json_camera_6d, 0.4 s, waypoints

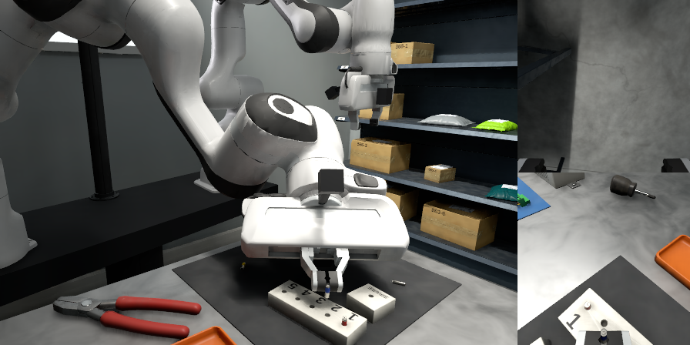R 77 122 411, -4 72 -69, -100 -1 4, 4. L 251 -117 853, 0 97 26, 68 -19 71, 80. Camera 270, 0 -97 -26
{"right": {"position": [0.077, 0.122, 0.411], "rotation": [-0.020, -0.695, -0.719, -0.999, -0.015, 0.041], "gripper": 0.004}, "left": {"position": [0.251, -0.117, 0.853], "rotation": [-0.735, -0.175, 0.655, 0.678, -0.186, 0.711], "gripper": 0.080}}

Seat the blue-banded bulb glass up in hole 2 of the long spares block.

{"right": {"position": [0.075, 0.133, 0.400], "rotation": [-0.025, -0.691, -0.722, -0.999, -0.015, 0.049], "gripper": 0.004}, "left": {"position": [0.251, -0.117, 0.853], "rotation": [-0.735, -0.175, 0.655, 0.678, -0.186, 0.711], "gripper": 0.080}}
